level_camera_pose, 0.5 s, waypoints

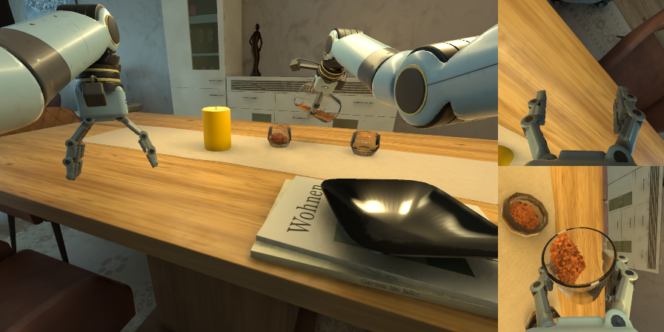R 203 97 787, -6 66 75, 27 -71 65, 79. L -239 170 405, 4 99 -10, -92 0 -39, 104. Camera 232, 0 37 93, 100 0 0
R551524447494566575527429565079 L440543351504599490408500461104

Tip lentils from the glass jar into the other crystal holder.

R558521442468566568550450571047 L440542351
